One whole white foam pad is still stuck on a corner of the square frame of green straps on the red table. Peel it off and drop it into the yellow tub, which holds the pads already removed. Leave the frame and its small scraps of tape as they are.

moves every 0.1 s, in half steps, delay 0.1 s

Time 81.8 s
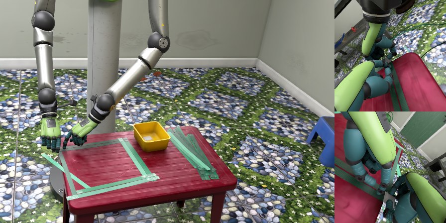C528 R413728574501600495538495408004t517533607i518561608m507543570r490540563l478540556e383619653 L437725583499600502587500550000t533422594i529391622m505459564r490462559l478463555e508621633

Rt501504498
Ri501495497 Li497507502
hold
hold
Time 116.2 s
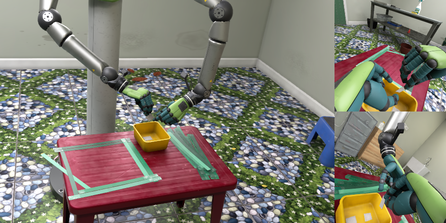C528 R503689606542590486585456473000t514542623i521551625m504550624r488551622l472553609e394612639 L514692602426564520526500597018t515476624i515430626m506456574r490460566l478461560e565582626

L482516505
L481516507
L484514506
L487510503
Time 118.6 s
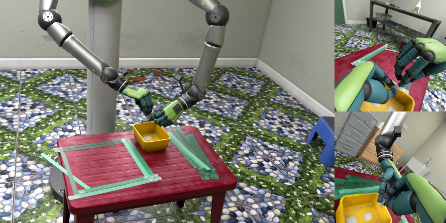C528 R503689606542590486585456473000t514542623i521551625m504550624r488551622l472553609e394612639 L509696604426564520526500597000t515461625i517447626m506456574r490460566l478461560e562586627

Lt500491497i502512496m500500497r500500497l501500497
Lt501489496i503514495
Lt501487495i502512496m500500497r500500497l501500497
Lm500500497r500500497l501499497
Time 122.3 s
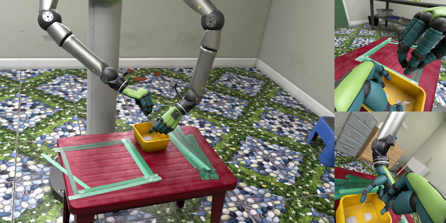C528 R503689606542590486585456473000t514542624i521551626m504550624r488551622l472553609e394612639 L510707603436575517526500597045t516499622i515423625m507457574r490460564l479461559e559591629

Lt500493501
hold
Lt500496501
Lt500496500
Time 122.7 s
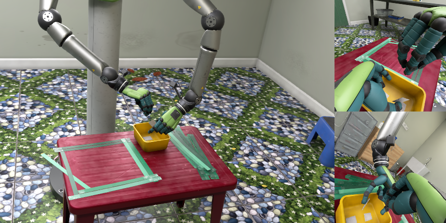C528 R503689606542590486585456473000t514542624i521551626m504550624r488551622l472553609e394612639 L510707603436575517526500597038t516492623i515423625m507457574r490460566l479461559e559591629

Lt499496500
Lt499497500
hold
Lt500499501
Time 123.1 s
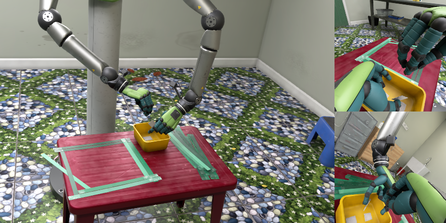C528 R503689606542590486585456473000t514542624i521551626m504550624r488551622l472553609e394612639 L510707603436575517526500597033t515488624i515423625m507457574r490460566l479461559e559591629

hold
hold
hold
hold
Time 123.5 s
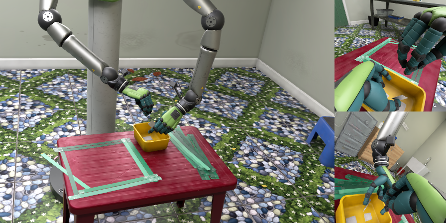C528 R503689606542590486585456473000t514542624i521551626m504550624r488551622l472553609e394612639 L510707603436575517526500597032t515487624i515423625m507457574r490460566l479461559e559591629

R485494496501506502500t500498501i500502501m500504502r499505501l499504502 Lt500501500
R464486488505512505500t500477504i502521504m499523505r498521504l496519503
R438480477506518508500t500455501i502540502m499543503r499543503l498540498
R418478466507522512500t501451497i499543498m500543499r500544499l501537495e445536582 Lt500501500
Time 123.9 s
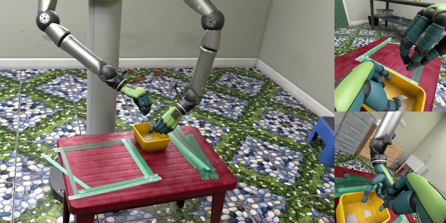C528 R499687605540591486585458468006t514536626i522557627m504558627r487558624l470560611e389616645 L510707603436575517526500597033t515487624i515423625m507457574r490460566l479461559e559591629

R403482461507526514500t501468495i498529496m501527497r502529497l502524493e451528576 L498496499499494496500
R401486459507528512500i498518496m501517497r501514497l503511495e460518566 L497492497499488489500
R405492460509528513500r501508498l502508496e469512552 L495486495497482481500
R405494460508528515500t500498500m500505499l501507496 L490482489496478476500
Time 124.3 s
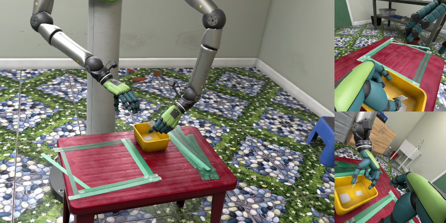C528 R478683596529595485580468450096t515489623i521602625m504601626r487602623l471597606e378622661 L510706603438577514522500598033t515488624i515423625m507457574r490460566l479461559e561590630

R407496460508526515500r500502499l500505497 L487486488497474474500e521488539
R410500459509526513500 L483494487497474474500t500501500e509502536
R421500464508524510500 L484506490497474474500
R433500472506520510500 L488514491497474472500
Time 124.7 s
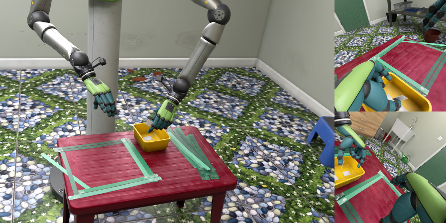C528 R457682588516598487571480432096t515487623i521604625m504606625r488607622l472602603e373623668 L508704600452588501503500600034t515488624i515422625m507457574r490460566l479461559e565587638

R456500480502512507500 L491520495497474472500
R473502486503508505500 L490522497495474472500
R488502492 L492524498495474472500
L494524498497474472500
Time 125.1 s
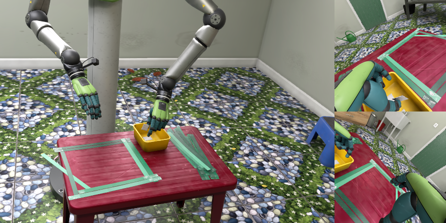C528 R445683583510599489564486424096t515487623i521604625m504606625r488607622l472603603e371623669 L506708598472596491483504598034t515489624i515422625m507457574r490460566l479461559e561594641

R500500500 L494524498498472470500
L494522498495472472500t500499500
L494520498496478476500
L496516499497482481500
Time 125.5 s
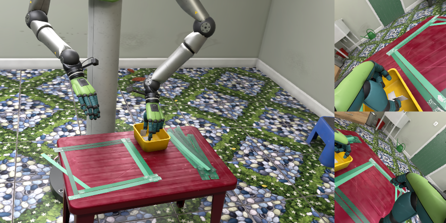C528 R445683583509599489563486424096t515487623i521604625m504606625r488607622l472603603e371623669 L506713598495599486464511593034t515489624i515422625m507457574r490460566l479461559e552603644

L496512499498486485500
L498506501498492491500
L500502500499496496500
hold
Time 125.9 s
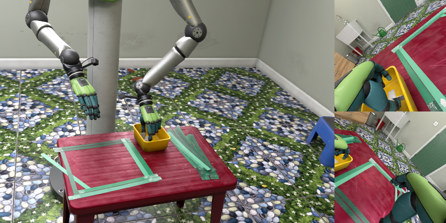C528 R445683583509599489564486424096t515487623i521604625m504606625r488607622l472603603e371623669 L506716598507599484457517588034t515488624i515422625m507457574r490460566l479461559e545609645

hold
hold
L500508500
L502514501
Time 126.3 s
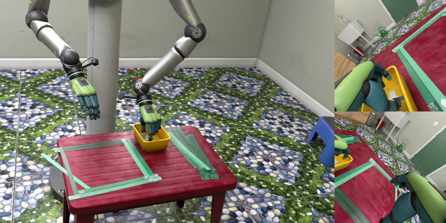C528 R445683583509599489564486424096t515487623i521604625m504606625r488607622l472603603e371623669 L506716598508598484456518588034t515488624i515422625m507457574r490460566l479461559e545609645

L501516504504500501500
L498516506507500504500
L496512507507500504500
L495510511509500505500
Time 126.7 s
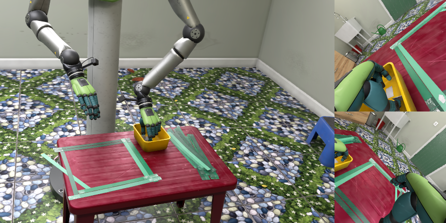C528 R445683583509599489564486424096t515487623i521604625m504606625r488607622l472603603e371623669 L506720599506599488456514589034t515488624i515422625m507457574r490460566l479461559e543610645

L494508513509500505500
L495508511509500505500
L496506507
hold
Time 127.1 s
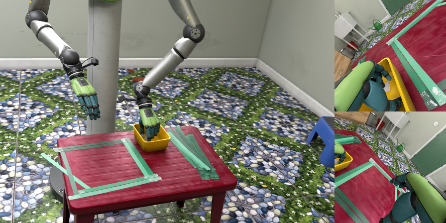C528 R445683583509599489564486424096t515487623i521604625m504606625r488607622l472603603e371623669 L505721602503600494456507589033t515488624i515422625m507457574r490460566l479461559e543610645

hold
hold
hold
L498504506502500501500
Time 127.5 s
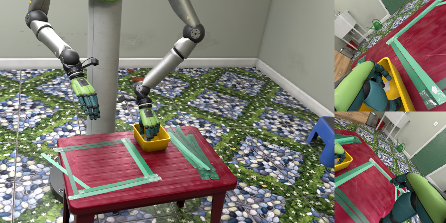C528 R445683583509599489564486424096t515487623i521604625m504606625r488607622l472603603e371623669 L504722602503600494456507589033t515488624i515422625m507457574r490460566l479461559e543610645

L497508512504500501500
L495508517505500503500e499500496
L496506515
L497504510502500501500t500501499
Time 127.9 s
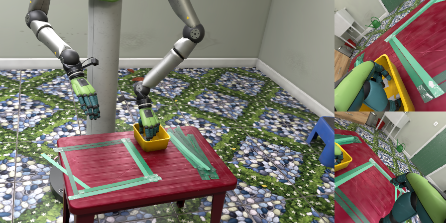C528 R445683583509599489564486424096t515487623i521604625m504606625r488607622l472603603e371623669 L504723604502600497455503589033t515487624i515422625m507457574r490460566l479461559e543610645

hold
Lt500503500
L500502500
hold
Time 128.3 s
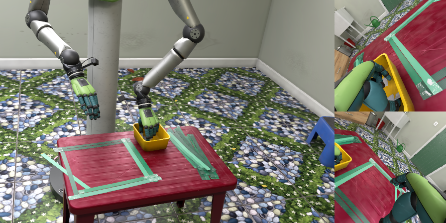C528 R445683583509599489564486424096t515487623i521604625m504606625r488607622l472603603e371623669 L503723605502600498455503589032t515487624i515422625m507457574r490460566l479461559e543610645

L501498502
L503494505t500503500
L507492506t500502500
L511492507
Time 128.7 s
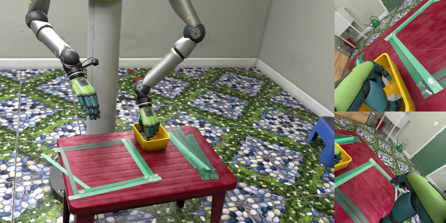C528 R445683583509599489564486424096t515487623i521604625m504606625r488607622l472603603e371623669 L504722606502600498455503589035t515489624i515422625m507457574r490460566l479461559e544610645

L514494508t500500501
L517494507
L513484506
L508474502498500499500t500499500
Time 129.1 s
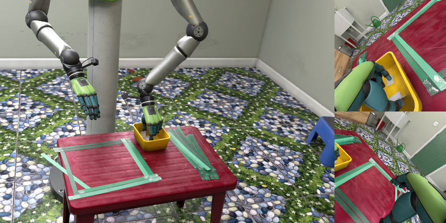C528 R445683583509599489564486424096t515487623i521604625m504606625r488607622l472603603e371623669 L507721608502600497455503589035t515490625i515422625m507457574r490460566l479461559e547608646

L507462496
L505458491496500499500t500499500
L503472495t500499500
L500490500
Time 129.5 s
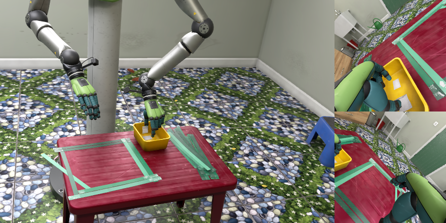C528 R445683583509599489564486424096t515487623i521604625m504606625r488607622l472603603e371623669 L508712606502600495455505589034t515489625i515422625m507457574r490460566l479461559e552604646

hold
Lt500499499
hold
hold
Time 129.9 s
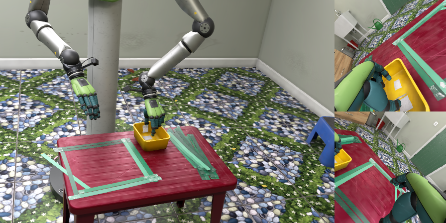C528 R445683583509599489564486424096t515487623i521604625m504606625r488607622l472603603e371623669 L508712607502600495455505589033t515488624i515422625m507457574r490460566l479461559e552603646

hold
hold
L499500496t500499500i500502500
L498498491499500498500i500508500
L498500485497502497500i500512500
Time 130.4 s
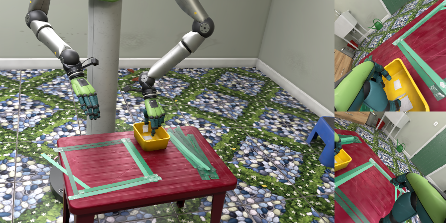C528 R445683583509599489564486424096t515487623i521604625m504606625r488607622l472603603e371623669 L508712606502600495455505589033t515487624i515423625m507457574r490460566l479461559e552603646

L499504481496502499500i500512500
L499508481494502498500t499498500i500504500
L498512483t500495500i501499499m500500498r500500499l500500499
L497516487497502497500m500500497r500500497l500500498
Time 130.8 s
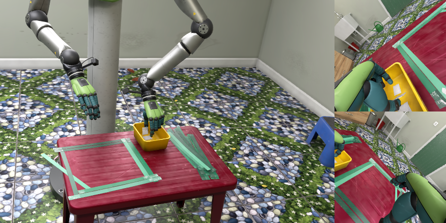C528 R445683583509599489564486424096t515487623i521604625m504606625r488607622l472603603e371623669 L508713602504600492457509590025t515486624i515435625m507457574r490460566l479461559e551605645

L499518489495502497500t500493500i500502499m500500497l500500497
L498516493t500495500m500500497r500500497
L497512495496500499500i500503500m500500497r500499498l501499498
L501510496t500498500i500502500
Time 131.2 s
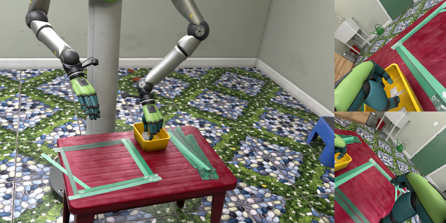C528 R445683583509599489564486424096t515487623i521604625m504606625r488607622l472603603e371623669 L508716600506599489458512590018t515479624i516435624m507457571r490460563l478461557e547607645

L501506498498500499500t500498500i500502500r500499499
Lt500498500i500502500l500500499
L500502500t500498500i500502500
Lt500498500i500502500
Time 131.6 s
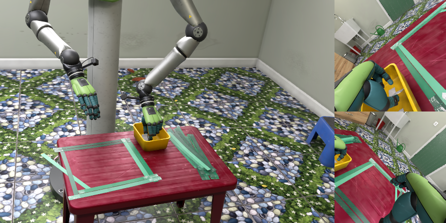C528 R445683583509599489564486424096t515487623i521604625m504606625r488607622l472603603e371623669 L507718599506599487458514590015t515477624i516437624m507457569r490459561l479460555e546608645

L500500500t500498500i500502500
Lt500498500i500502500
Lt500498500i500502500
Lt500498500i500502500
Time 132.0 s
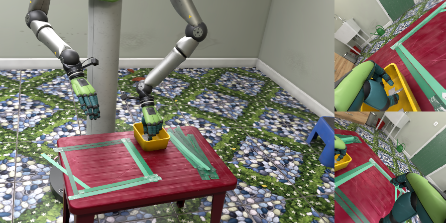C528 R445683583509599489564486424096t515487623i521604625m504606625r488607622l472603603e371623669 L508718599506599487458514590011t516475624i516440624m507457569r490459561l479460555e546609645

Lt500498500i500503500
Lt500498500
Lt499497500i500503500
hold
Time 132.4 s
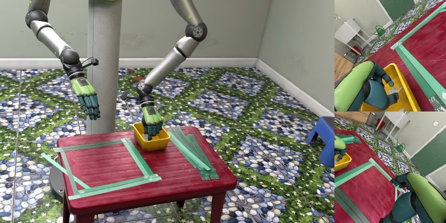C528 R445683583509599489564486424096t515487623i521604625m504606625r488607622l472603603e371623669 L508718599506599487458514590008t516472624i516443625m507457569r490459561l479460555e546609645

Lt500497500i500503500
Lt500497499
Li500503499
Lt500498500
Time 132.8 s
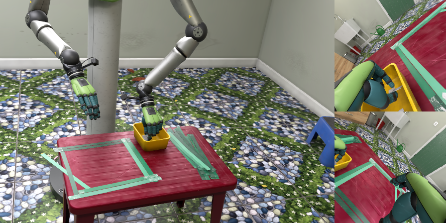C528 R445683583509599489564486424096t515487623i521604625m504606625r488607622l472603603e371623669 L508718599506599487458514590003t515469624i516446625m507457569r490459561l479460555e546609645

Li500502500
Lt500499500
Lt500499500i500501500
Lt500498500i500502500
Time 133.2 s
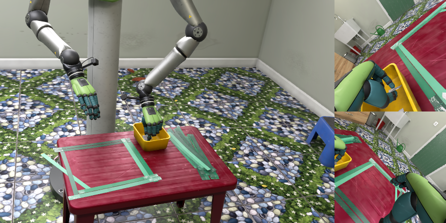C528 R445683583509599489564486424096t515487623i521604625m504606625r488607622l472603603e371623669 L508718599506599487458514590000t515467624i517448625m507457569r490459561l479460555e546609645

hold
Lt500498500
Lt500498500i500502500
hold
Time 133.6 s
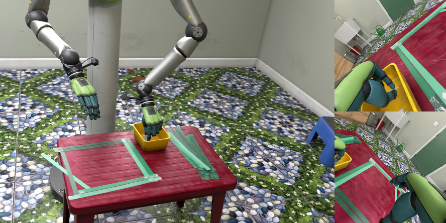C528 R445683583509599489564486424096t515487623i521604625m504606625r488607622l472603603e371623669 L508718599506599487458514590000t515465624i517449625m507457569r490459561l479460555e546609645

Lt500498499i500503499
Lt500497499
hold
Lt500498500
